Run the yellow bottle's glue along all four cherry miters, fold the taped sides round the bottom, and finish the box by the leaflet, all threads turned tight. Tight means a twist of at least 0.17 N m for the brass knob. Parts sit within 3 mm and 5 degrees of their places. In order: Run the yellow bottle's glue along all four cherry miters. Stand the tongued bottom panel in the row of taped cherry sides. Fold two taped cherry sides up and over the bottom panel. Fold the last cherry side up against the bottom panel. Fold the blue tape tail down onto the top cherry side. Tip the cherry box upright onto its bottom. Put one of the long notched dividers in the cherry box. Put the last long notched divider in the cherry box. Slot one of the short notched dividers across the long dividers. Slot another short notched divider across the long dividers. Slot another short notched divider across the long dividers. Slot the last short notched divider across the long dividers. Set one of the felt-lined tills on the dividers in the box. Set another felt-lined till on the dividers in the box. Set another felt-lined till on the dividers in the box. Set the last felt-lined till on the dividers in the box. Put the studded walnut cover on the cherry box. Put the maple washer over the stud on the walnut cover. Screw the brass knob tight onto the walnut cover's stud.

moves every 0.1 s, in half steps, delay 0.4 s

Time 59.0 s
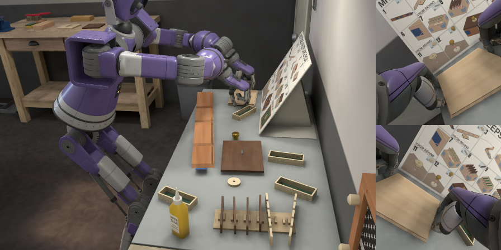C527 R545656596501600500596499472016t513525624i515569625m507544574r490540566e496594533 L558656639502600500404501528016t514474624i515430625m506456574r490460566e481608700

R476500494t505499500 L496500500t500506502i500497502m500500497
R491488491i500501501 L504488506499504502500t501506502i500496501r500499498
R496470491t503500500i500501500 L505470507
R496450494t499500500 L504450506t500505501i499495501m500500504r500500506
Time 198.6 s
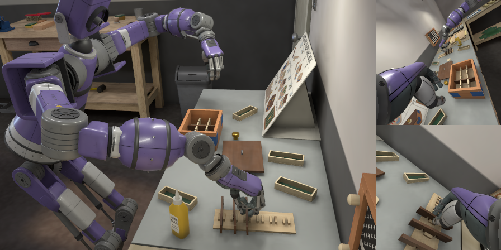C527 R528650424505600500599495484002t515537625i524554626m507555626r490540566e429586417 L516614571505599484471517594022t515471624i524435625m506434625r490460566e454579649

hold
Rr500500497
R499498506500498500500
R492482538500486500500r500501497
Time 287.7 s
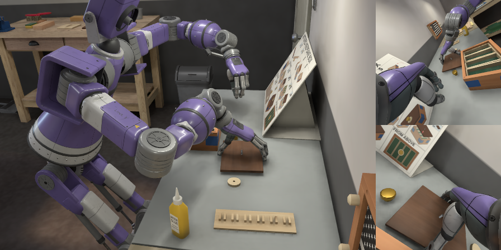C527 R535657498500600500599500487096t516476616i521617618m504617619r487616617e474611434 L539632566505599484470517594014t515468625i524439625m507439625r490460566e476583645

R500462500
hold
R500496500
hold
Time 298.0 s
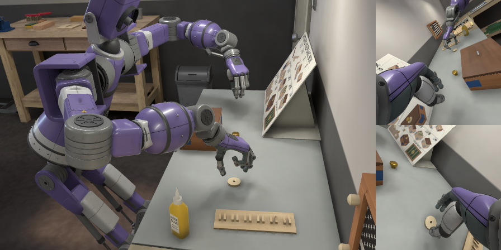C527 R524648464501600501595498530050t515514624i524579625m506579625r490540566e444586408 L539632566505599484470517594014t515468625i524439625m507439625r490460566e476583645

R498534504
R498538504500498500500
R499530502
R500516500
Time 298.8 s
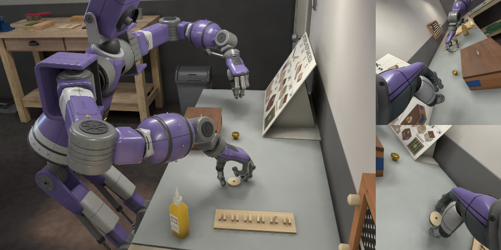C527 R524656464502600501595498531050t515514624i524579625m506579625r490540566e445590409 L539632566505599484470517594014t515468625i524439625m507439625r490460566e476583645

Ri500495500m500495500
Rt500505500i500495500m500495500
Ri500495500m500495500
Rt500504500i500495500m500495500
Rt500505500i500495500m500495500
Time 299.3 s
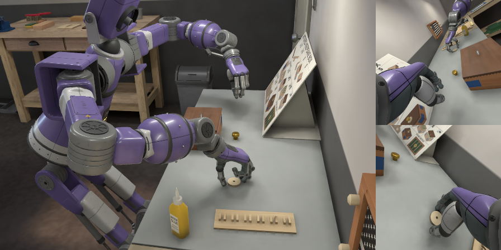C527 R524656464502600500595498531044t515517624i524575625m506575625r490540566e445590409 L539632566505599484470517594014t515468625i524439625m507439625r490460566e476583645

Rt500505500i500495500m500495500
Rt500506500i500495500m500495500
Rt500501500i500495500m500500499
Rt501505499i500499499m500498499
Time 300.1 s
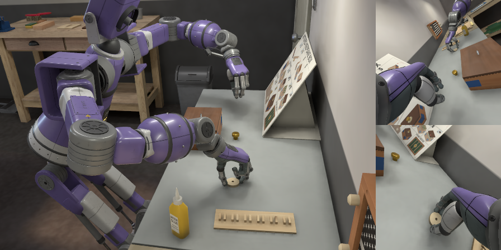C527 R524656464502600500595498531033t514519625i524566626m506568625r490540566e445590409 L539632566505599484470517594014t515468625i524439625m507439625r490460566e476583645

R500460500e496478498
R500462500
Rt500507499i500496499r500501498
R500494500
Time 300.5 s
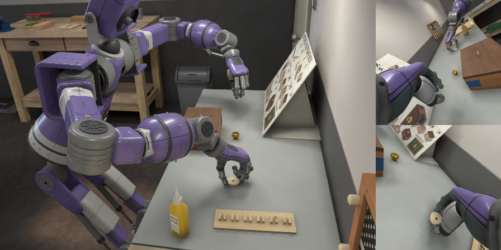C527 R524655464502600501595498531032t515521624i524567626m506568626r490540563e445590409 L539632566505599484470517594014t515468625i524439625m507439625r490460566e476583645

hold
hold
R484468528500488500500
R470434554501476498500
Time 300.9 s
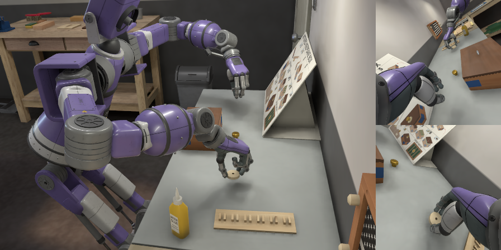C527 R524649464502600501595498531032t515521625i524566626m506567625r490541560e444586408 L539632566505599484470517594014t515468625i524439625m507439625r490460566e476583645

R463418567501470498500t500508499i499496499m500496499r500500499
R463420568502468501500t500504499m500498500
R465428577502468501500t500500501i500499500m500500501r500499507e522464509
R469442587502468501500t500502501i500497501m500497501r500499507
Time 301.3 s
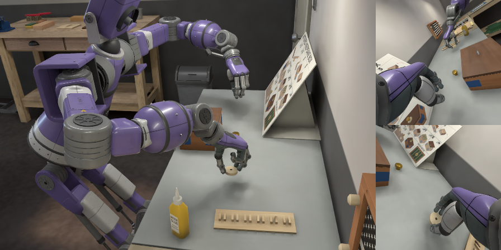C527 R522644468502600501593498537026t515524624i524564625m506565625r490541560e444586408 L539632566505599484470517594014t515468625i524439625m507439625r490460566e476583645

R475464602500466500500t500502501m500497501
R487486583500474500500t500505500i500496500m500496500
R496500543t500505500i500494500m500495500
Rt500505500i500494500m500495500
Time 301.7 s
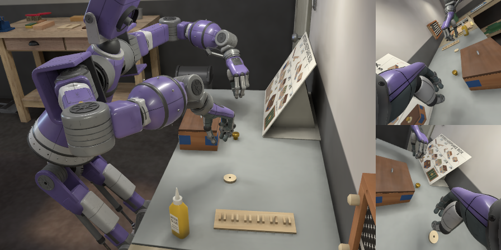C527 R514628483502600502582497557020t515528624i523562625m506563625r490540562e445579409 L539632566505599484470517594014t515468625i524439625m507439625r490460566e476584645

R499500497t500505500i500494500m500495500
Rt500505500i500494499m500495500
Rt500505500m500495500
R501502498t499500500i500502500m500503500
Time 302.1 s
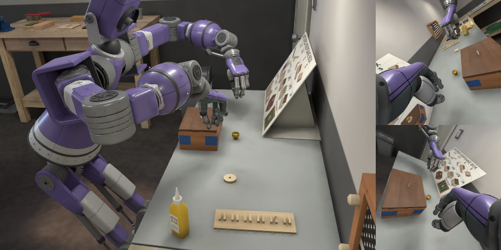C527 R511625496502600502573497568010t515533624i523557626m506558625r490540566e455576414 L539632566505599484470517594014t515468625i524439625m507439625r490460566e476584645

R509518473500498500500t500493500i500513501m500510500
R520540443499494502500t500487500i500515500m500516500
R529554423499494502500t500483500i500517500m500518500
R530556421497494501500t500484500i500517500m500516500
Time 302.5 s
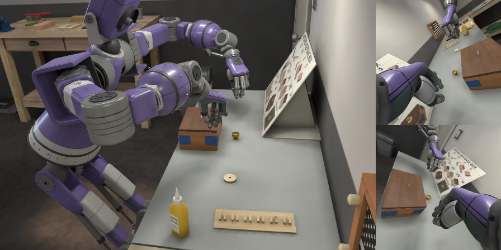C527 R511625496502600502573497568000t515538625i523551625m506552626r490540566e455576414 L539632566505599484470517594014t515468625i524439625m507439625r490460566e476584645

R529556423497494501500i500512500
R529556423498492499500
R524558436500494500500
R517560457498496499500e498516499
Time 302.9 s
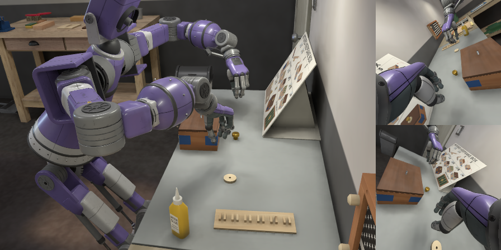C527 R516633485501600502571498570029t515525625i523568625m506570625r490540566e450581411 L539632566505599484470517594014t515468625i524439625m507439625r490460566e476584645

R509542478
R504516493
R500502500500500500500
hold
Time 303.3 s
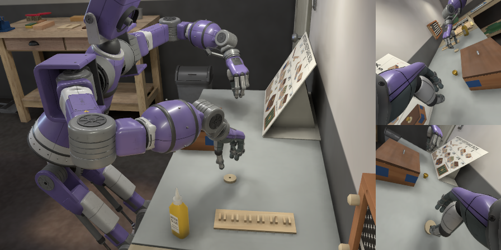C527 R521645470500600501568499574045t515517625i523577625m506577625r490540566e446586409 L539632566505599484470517594014t515468625i524439625m507439625r490460566e476584645

hold
R498516499
R498530499499500502500
R498530499
R500522500
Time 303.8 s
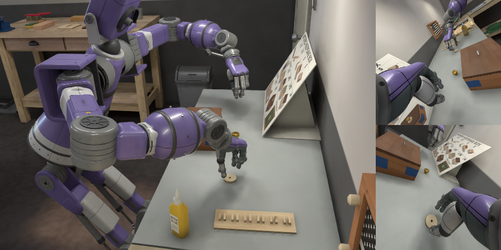C527 R522649469501600501567499574046t515517625i523577625m506577625r490540566e446588409 L539631566505599484470517594014t515468625i524439625m507439625r490460566e476584645

R500516500
R499514502
hold
R500504500
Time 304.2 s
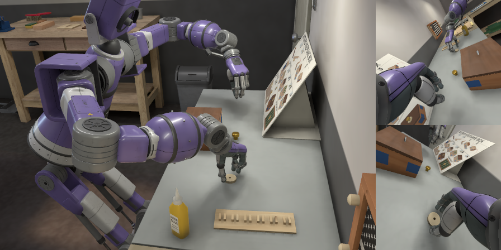C527 R522654469500600500567500574046t515517625i523577625m506577625r490540566e447589409 L539632566505599484470517594014t515468625i524439625m507439625r490460566e476584645

hold
Rt500507500i500495500m500495500
hold
Ri500495500m500495500
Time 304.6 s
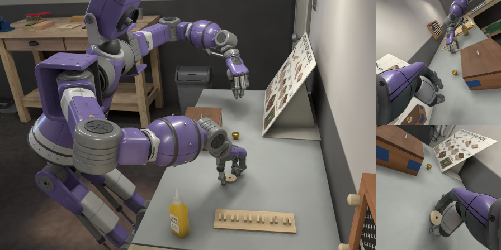C527 R522656469500600500567500574046t515516624i523577625m506577625r490540566e447590410 L539632566505599484470517594014t515468625i524439625m507439625r490460566e476584645

Rt500506500i500495500m500495500
Rt500506500i500495500m500495500
Rt500506500i500495500m500495500
Rt500502500i500497500m500495500
Rt500503499i500499500m500499500
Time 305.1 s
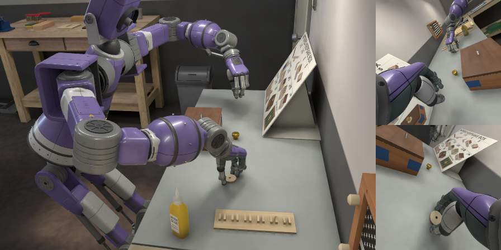C527 R522656469500600500567500574038t515519625i523572625m506572625r490540566e447590410 L539631566505599484470517594014t515468625i524439625m507439625r490460566e476584645

Rt501508498i500497499m500498499r500500499
Rt501510498r500500497
hold
Rr500500497
Rr500500497
hold
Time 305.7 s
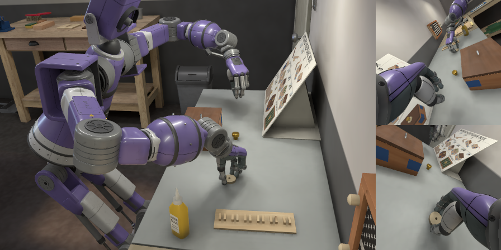C527 R522656469500600500567500574033t515520625i524568626m506567626r490540566e447590410 L539632566505599484470517594014t515468625i524439625m507439625r490460566e476584645

hold
R500496500t500507499r500501498
R500488500r500501499
R500476500t500506499
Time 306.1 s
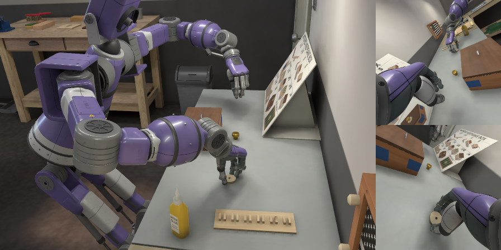C527 R522656469500600500567500574032t515521624i524568625m506568625r490540562e447590410 L539632566505599484470517594014t515468625i524439625m507439625r490460566e476584645

R500472500t501505499r500500501
R500480500
R500492500
Rr500500501
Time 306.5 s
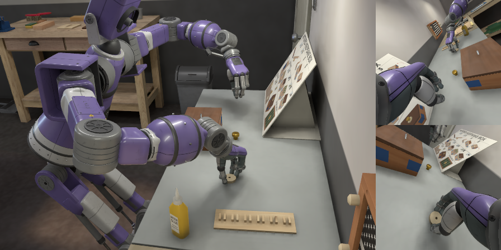C527 R522655469500600500567500574032t515521624i524568625m506568625r490541560e447590409 L539632566505599484470517594014t515468625i524439625m507439625r490460566e476584645

hold
R500496500t500505500
R499484502
R499466506500498500500
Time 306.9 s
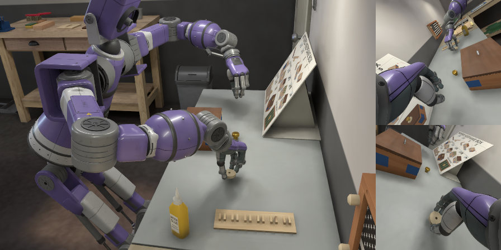C527 R522651469500600500567500574032t515521624i524568625m506568625r490541561e446589409 L539632566505599484470517594014t515468625i524439625m507439625r490460566e476584645

R494446524500496500500e505478503
R489434544500492500500e510468503
R485430555500490500500
R483432559500490500500
R485434564500490500500r500500501
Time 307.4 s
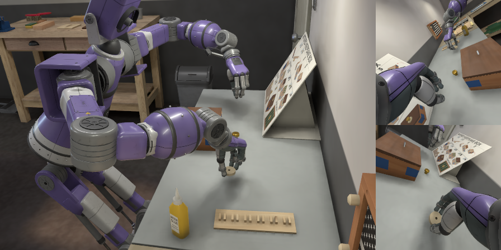C527 R521648469500600501567500574032t515521625i524568625m506568625r490541561e446588409 L539632566505599484470517594014t515468625i524439625m507439625r490460566e476584645

R483450572500490500500
R481468580500490500500
R478486586500490500500e546478528
R477496589500490500500
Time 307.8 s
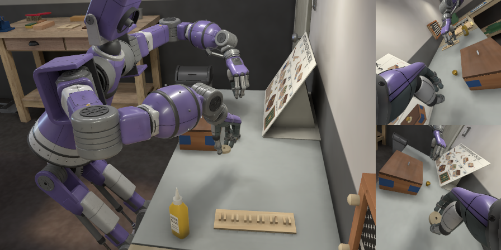C527 R519633479501600500562499578032t515521625i524568625m506568625r490541561e449581410 L539631566505599484470517594014t515468625i524439625m507439625r490460566e476584645

R477500589500490500500
R476502591502490501500
R477500589502490501500
R476500591500490500500e558486554
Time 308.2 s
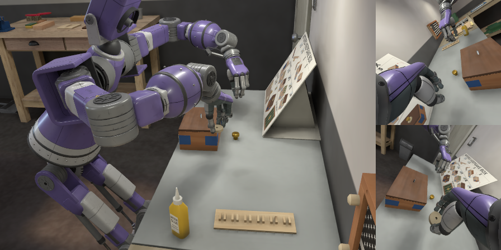C527 R514626496501600500556500583032t515521625i524568625m506568625r490541562e458577415 L539631566505599484470517594014t515468625i524439625m507439625r490460566e476584645

R478500590500490500500e557480561
R479504588501490498500
R480512578501490498500
R484522553
